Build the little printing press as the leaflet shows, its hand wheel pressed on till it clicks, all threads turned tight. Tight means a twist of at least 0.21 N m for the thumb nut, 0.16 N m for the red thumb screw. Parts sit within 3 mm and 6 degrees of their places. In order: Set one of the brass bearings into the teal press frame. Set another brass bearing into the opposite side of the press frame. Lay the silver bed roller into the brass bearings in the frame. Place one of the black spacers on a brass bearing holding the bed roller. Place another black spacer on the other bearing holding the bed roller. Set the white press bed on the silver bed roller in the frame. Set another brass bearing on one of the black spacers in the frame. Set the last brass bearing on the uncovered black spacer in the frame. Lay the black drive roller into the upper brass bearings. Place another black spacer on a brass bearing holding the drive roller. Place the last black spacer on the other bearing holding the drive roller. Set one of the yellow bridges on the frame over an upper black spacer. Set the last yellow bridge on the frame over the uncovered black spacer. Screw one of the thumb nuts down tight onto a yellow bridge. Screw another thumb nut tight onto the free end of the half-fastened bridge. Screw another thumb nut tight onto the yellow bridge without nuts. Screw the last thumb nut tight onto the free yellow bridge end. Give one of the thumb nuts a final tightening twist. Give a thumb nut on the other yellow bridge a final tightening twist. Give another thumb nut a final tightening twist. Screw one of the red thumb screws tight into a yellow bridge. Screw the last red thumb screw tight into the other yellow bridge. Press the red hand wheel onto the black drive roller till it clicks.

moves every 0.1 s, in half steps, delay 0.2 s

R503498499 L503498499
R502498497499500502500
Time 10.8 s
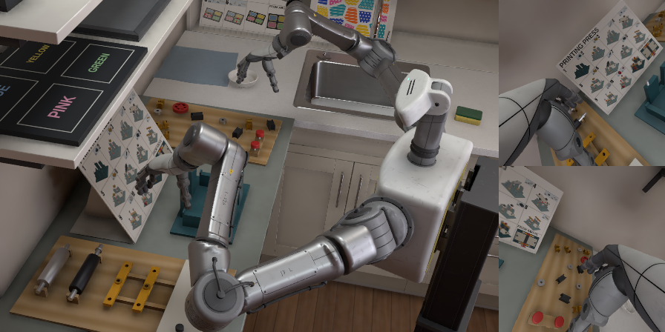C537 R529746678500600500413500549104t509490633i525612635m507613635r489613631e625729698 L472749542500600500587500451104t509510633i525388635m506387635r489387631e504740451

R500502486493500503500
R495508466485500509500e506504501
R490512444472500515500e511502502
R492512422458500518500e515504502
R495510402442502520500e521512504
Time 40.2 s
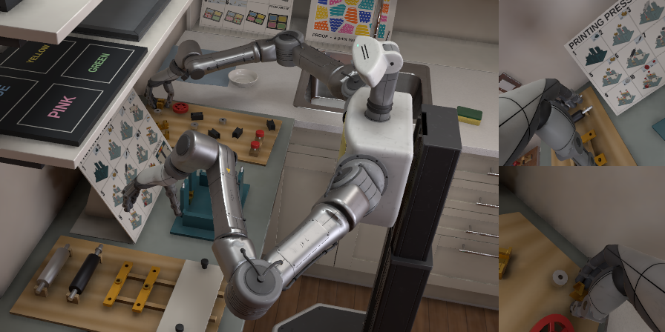C537 R445806738500600500400500507032t515527635i525574636m507575635r489575632e559744738 L463761545500600500598500480104t509510633i525388635m506387635r489387631e524747466

Rt501507500i500494500m500495500r500494500
Rm500495500
Rt501505500i500493500m500494500r500494500
R503500499t501505500i500493500m500495500r500494500
Rt500501499i500492499m500499499r500494500
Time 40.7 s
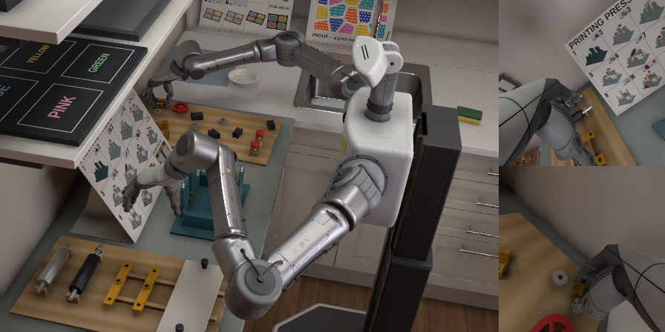C537 R445806738500600500400500507024t515532635i525572636m507571636r489571632e559744738 L463762545500600500598500480104t509510633i525388635m506387635r489387631e524747466

Rt500503499i500496499m500498499r500499499
Rt502514496i499492497m500496499r500497499
Rt503526491i498487495m500493498r500497499
Rt504531488i497483494m499492497
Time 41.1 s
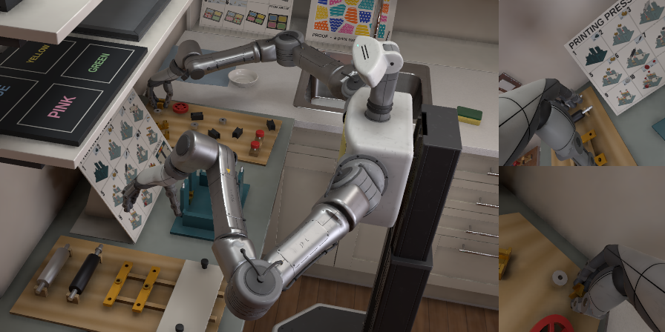C537 R445806738500600500400500507019t515532635i525567636m507567635r489566632e559744738 L463762545500600500598500480104t509510633i525388635m506387635r489387631e524747466

Rt503530488r500496499
Rt503529489i498483494
Rt503529489
Rt503529489r500495498
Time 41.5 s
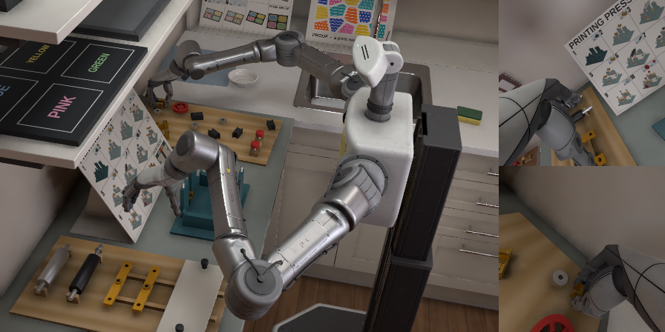C537 R445806738500600500400500507016t516535634i524567636m506567635r488566632e559744738 L463762545500600500598500480104t509510633i525388635m506387635r489387631e524747466

Rt503529488m500492496
R503498499t503529488
R503484499t503529489r500496499
R502464497t503529489
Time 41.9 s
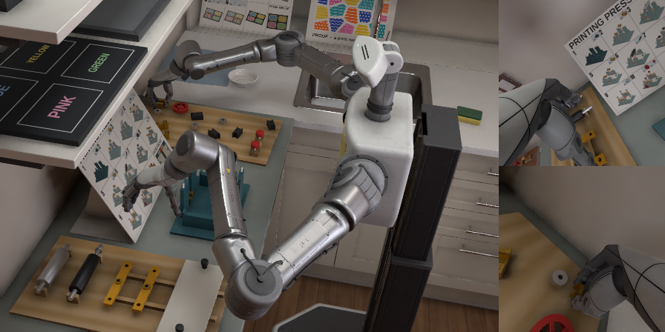C537 R445806738500600500400500507016t516535634i525567636m506566635r488565631e559744738 L463762545500600500598500480104t509510633i525388635m506387635r489387631e524747466

R506432490500498500500t503529489e502464501
R515410476500494500500t503529489
R529412447500480500500t503529489
R541428420500464500500t503529489r501495498
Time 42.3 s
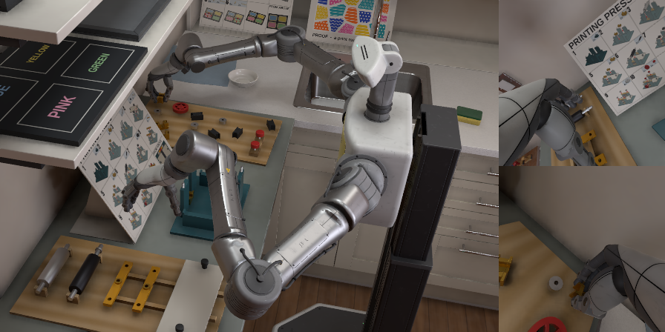C537 R445799737501600500400500507016t516535634i525567636m506566635r488566632e559740739 L463762546500600500598500480104t509510633i525388635m506387635r489387631e524747466

R549448408500454500500t503529489
R551460404498446499500t502529489
R551472404497440498500t502529489
R548474405498438499500t502529489r500496499e498488499
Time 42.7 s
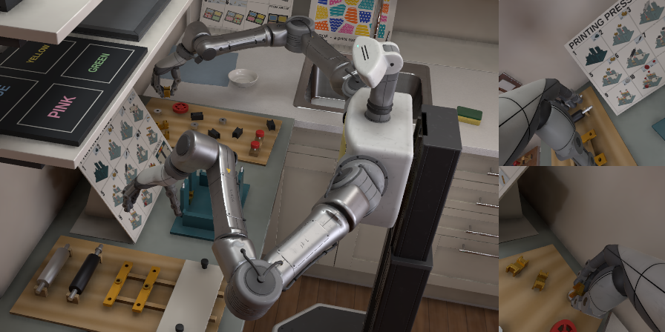C537 R453784723499600501401500484016t516535634i525567636m506566635r489565632e566732742 L464761545500600500598500480104t509510633i525388635m506387635r489387631e524747466

R548478405498438499500t502529489e493488496
R550478406498438499500t502529489
R550482406497436498500t502529489r500495498
R549482408498436496500t502529489
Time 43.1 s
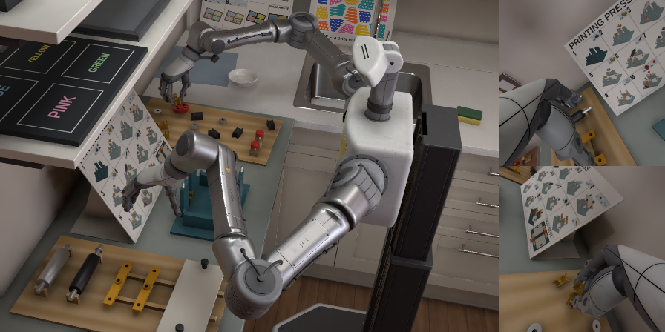C537 R464779700500600501421500439016t516535634i525567636m506566635r489566632e568729743 L463762545500600500598500480104t509510633i525388635m506387635r489387631e524747466

R549484408499436497500t502529489
R547482409498434499500t502529489
R547484409498434499500t502529489
R547486409498434499500t502529489e448506470
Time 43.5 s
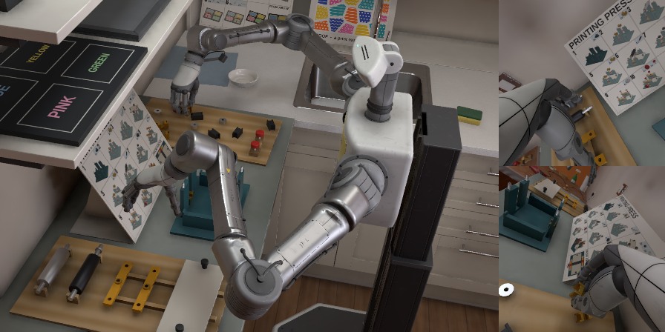C537 R475775681500600501457501410016t516535634i525566636m506566635r489565631e564729741 L463762545500600500598500480104t509510633i525388635m506387635r489387631e524747466

R547488409498434499500t502529489
R549488408499434497500t502529489
R549488408499436497500t502529489
R547488409498436499500t502529489
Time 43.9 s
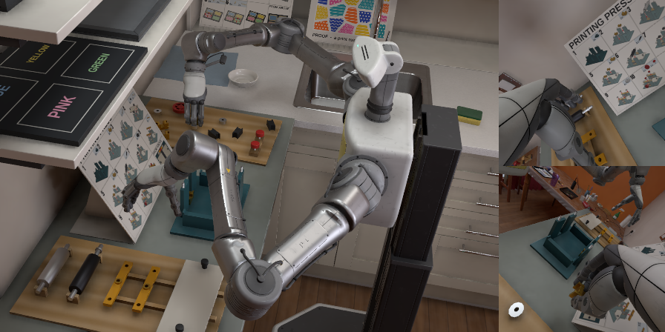C537 R484773662499600501504501400016t516535634i525566636m506566635r489565631e554731735 L463762545500600500598500480104t509510633i525388635m506387635r489387631e524747466

R549490408498436499500t502529489e431506440
R549492408499436497500t502529489e431504433
R550492406499436497500t502529489e431504426
R550494406498436499500t502529489e430506416
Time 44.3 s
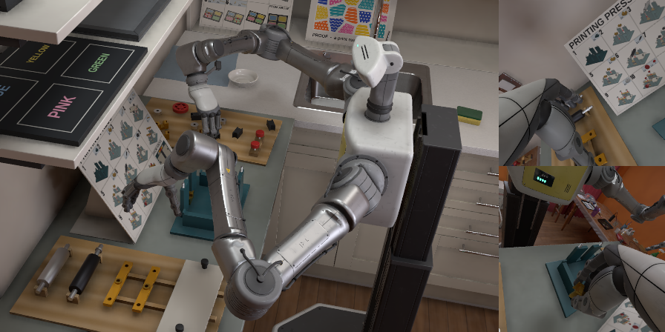C537 R494771643500600500549501413016t516535634i525566636m506566635r489565631e541732725 L463762545500600500598500480104t509510633i525388635m506387635r489387631e524747466

R550494406500438500500t502529489e437502413
R551498407500442500500t502529489
R552498405498444499500t502529489
R552508405498448499500t502529489
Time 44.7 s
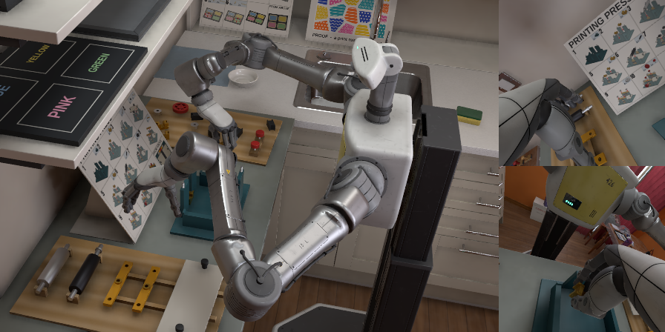C537 R504770623500600501583500445016t516535634i525566636m506566635r489565631e527733708 L463762545500600500598500480104t509510633i525388635m506387635r489387631e524748466

R547516418498460499500t502529489
R537524438500474500500t502529489
R522526464500486500500t502529489
R511522486t502529489
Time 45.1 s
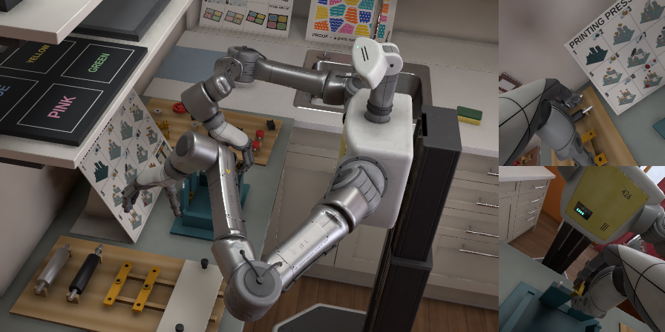C537 R515773604500600500597500476016t516535634i525566636m506566635r489565631e517735688 L463762545500600500598500480104t509510633i525388635m506387635r489387631e524747466

R506512499t502529489e499504497
Rt502529489
Rt502529489
Rt502529489
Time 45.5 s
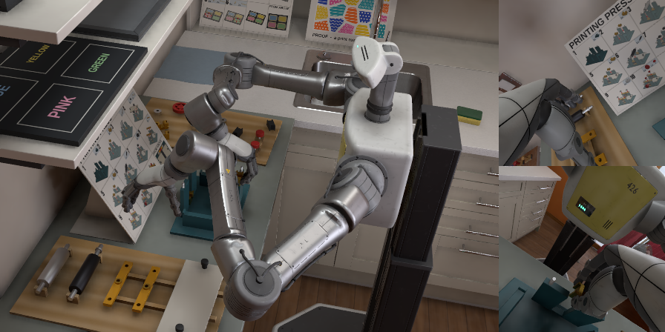C537 R516777600501600501598500480016t516535634i525566636m506566635r489565631e515737683 L463761545500600500598500480104t509510633i525388635m506387635r489387631e524747466

Rt502529489
Rt502529489
R502498504t502529489
R504498505t502529489
Rt502529489
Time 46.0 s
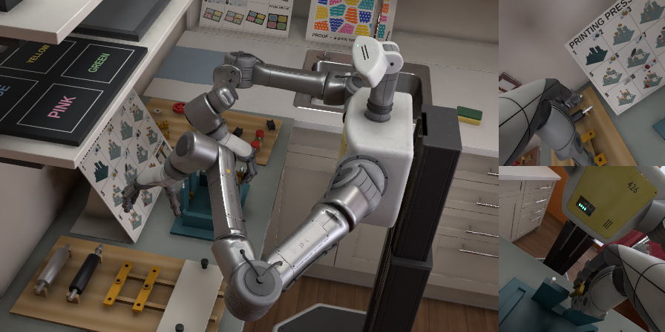C537 R516777600501600500598500480016t516535634i525566636m506566635r489565631e515737683 L463762545500600500598500480104t509510633i525388635m506387635r489387631e524747466

Rt502529489
Rt502529489
Rt502529489
R501498503499498502500t502529489
R501500503499494502500t502529489
R501506503499492502500t502529489
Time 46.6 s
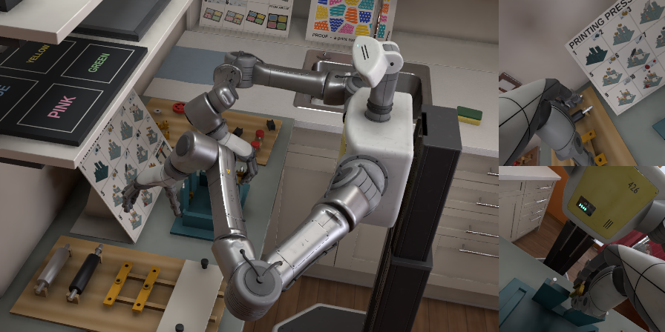C537 R516777600500600500598500480016t516535634i525566636m506566635r489565631e515737683 L463762545500600500598500480104t509510633i525388635m506387635r489387631e524747466

R499512502499492502500t502529489
R502512501500494500500t502529489
R503510502t502529489
R503508502t502529489
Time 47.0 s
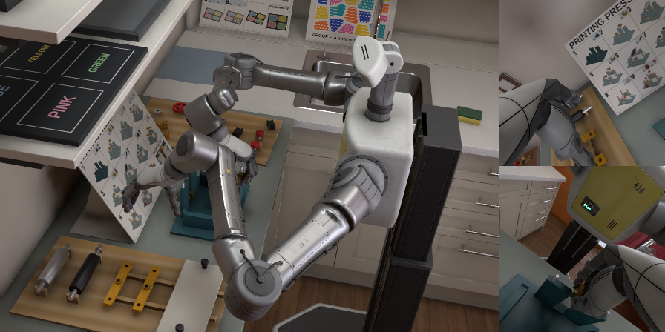C537 R516779601499600500599501485016t516535634i525566636m506566635r489565631e515738682 L463762545500600500598500480104t509510633i525388635m506387635r489387631e524747466

R502504501t502529489
R502502501t501529489
Rt501529489
Rt501529489
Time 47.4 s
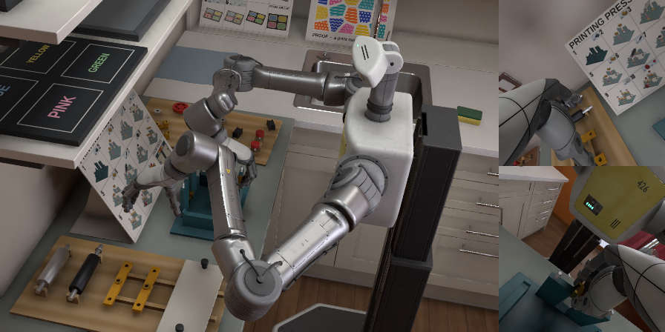C537 R516781601500600500599500486016t516535634i525567636m506566635r489565631e515740682 L463762545500600500598500480104t509510633i525388635m506387635r489387631e524747466

Rt501529489
Rt501529489
R503502502t501529489
R503510502t501529489
R502524501t501529489
R502538501t501529489
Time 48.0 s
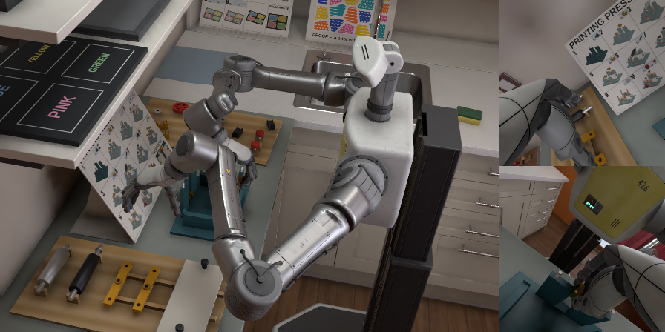C537 R516781601500600500599500486016t516535634i525566636m506566635r489565631e515740682 L463762545500600500598500480104t509510633i525388635m506387635r489387631e524747466

R503548502t501529489
R503552502t501529489m500491497
R502550501t501529489
R503544502t501529489e503524502
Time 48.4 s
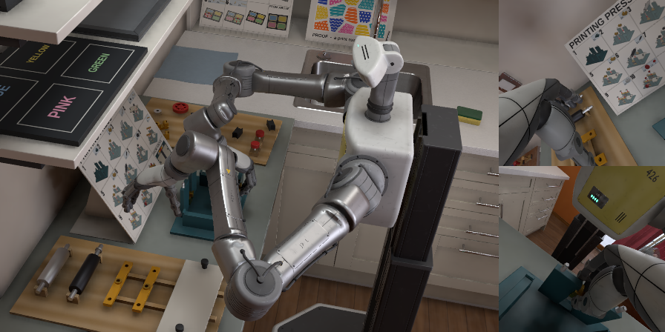C537 R516789601500600500599500486016t516535634i525566636m506566635r489565631e515745682 L463762545500600500598500480104t509510633i525388635m506387635r489387631e524747466

R503536502499500502500t501529489
R502528501t501529489m500492496
R502520501t501529489
R502512501t501529489
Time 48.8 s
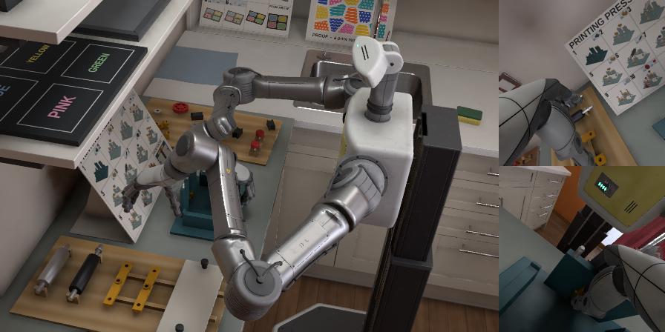C537 R516799601500600500599500486016t516535634i525567636m506566635r489565631e516751682 L463762545500600500598500480104t509510633i525388635m506387635r489387631e524747466

R503506502t500515495i499491497m500496498r500498499
Rt500499500i500499500m500500501r500499500
Ri500501500r500501500
R501500503m500501500
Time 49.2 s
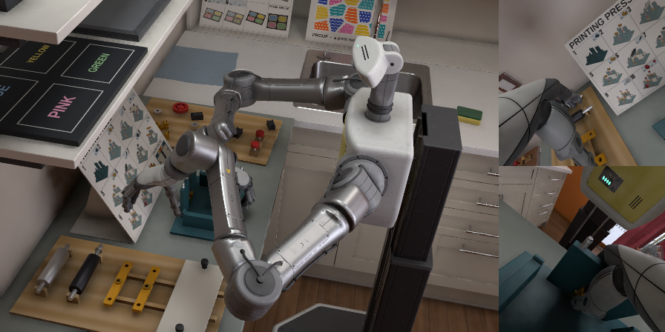C537 R516803600499600500599501486016t516534634i525567636m507566635r489566631e516753682 L463762545500600500598500480104t509510633i525388635m506387635r489387631e524747466

Rt500500499i500501500r500501500
Ri500501500m500501499r500502500
Rt499495500i500505500m500505500r500506500
Ri499506499m499507500r500506500
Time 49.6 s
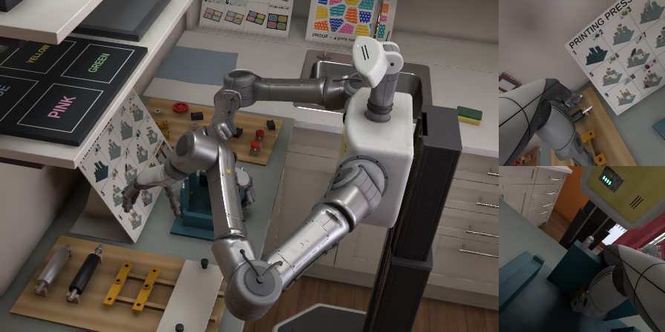C537 R516803601499600500599501486020t516533634i526569636m507568636r489567632e516753682 L463762545500600500598500480104t509510633i525388635m506387635r489387631e524747466

Ri499503499m499504500
Rt500499500m499500500
Ri500499500m500498500
Rt500501500i500499500
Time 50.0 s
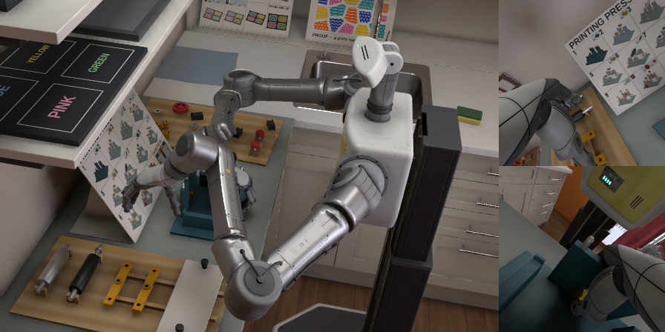C537 R515803601499600500599501486030t515528634i525574635m506574635r489573632e516753682 L463762545500600500598500480104t509510633i525388635m506387635r489387631e524747466

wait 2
R503484502
R503468502
R502440501
R502416501
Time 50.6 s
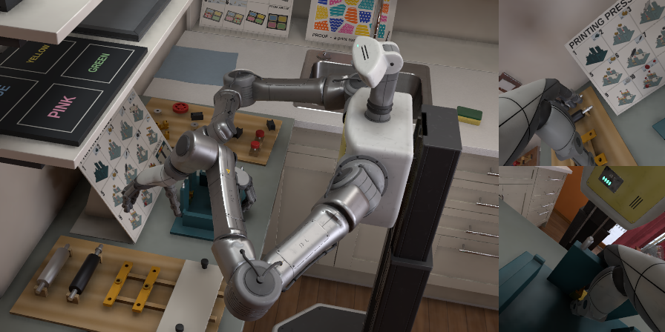C537 R516802601499600500599500486028t515529634i525573635m506572635r489574632e516753682 L463762545500600500598500480104t509510633i525388635m506387635r489387631e524747466

R503398502e493438496
R503392502e494430494
R502404501
R502422501
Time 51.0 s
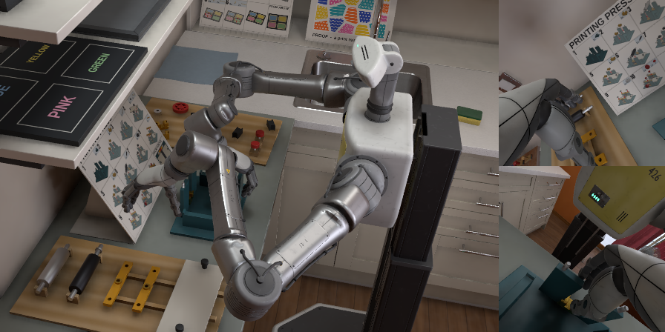C537 R516785601499600500599501486028t515529634i525573635m506572635r489574632e515743682 L463762545500600500598500480104t509510633i525388635m506387635r489387631e524747466

R502446501
R503468502
R503484502
hold
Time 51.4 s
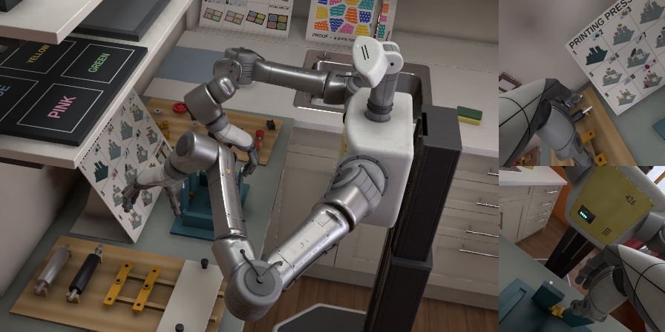C537 R516769601499600499599501486028t515529634i525573635m506572635r489574632e515732681 L463762545500600500598500480104t509510633i525388635m506387635r489387631e524747466

hold
hold
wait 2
B498507500
B494519500
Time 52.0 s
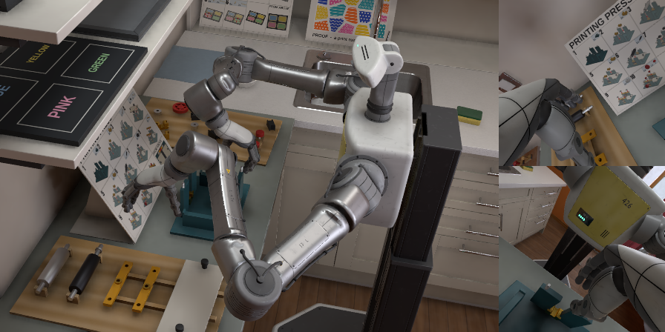C537 R516767601499600500599501486028t515529634i525573635m506572635r489574632e515731681 L463762545500600500598500480104t509510633i525388635m506387635r489387631e524747466

B489533499
B485544499
B483552500
B482555500
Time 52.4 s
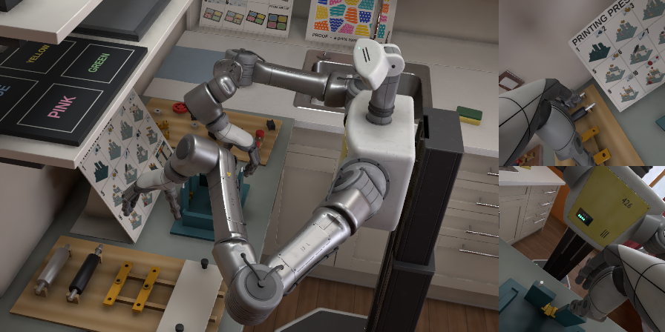C537 R516767594499600499599500486028t515529634i525573635m506572635r489574632e516731673 L464761539500600499598500480104t509510633i525388635m507387635r489387631e525747458

B482555499
B483551499
B486543500
B489533500
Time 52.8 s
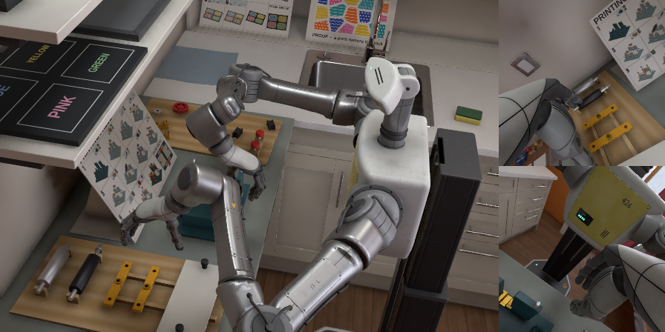C537 R520767568499600500599501486028t515529634i525573635m506572635r489574632e519731649 L467762513500600500598500480104t509510633i525388635m506387635r489387631e528747435

B493520500
hold
hold
hold
